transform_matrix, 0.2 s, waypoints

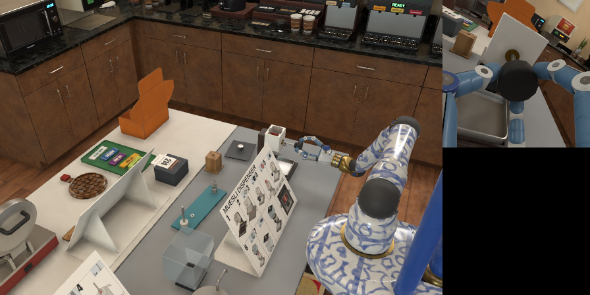R 404 -449 923, 99 -6 10, -6 -100 0, 36, tips 0 -26 146, 24 15 146, -21 13 146. Base. Camera 99 916 1924, 36 -72 -59, -90 -44 -2
matrix: -0.097 -0.059 0.994 0.404 0.005 -0.998 -0.059 -0.449 0.995 -0.001 0.098 0.923; gripper: 0.036; thumb: 0.000 -0.026 0.146; index: 0.024 0.015 0.146; middle: -0.021 0.013 0.146
base: 0.000 0.000 0.000

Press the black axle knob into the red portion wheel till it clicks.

matrix: -0.098 -0.060 0.993 0.407 0.005 -0.998 -0.059 -0.449 0.995 -0.001 0.098 0.923; gripper: 0.021; thumb: 0.000 -0.005 0.136; index: -0.001 0.000 0.133; middle: 0.003 -0.002 0.132
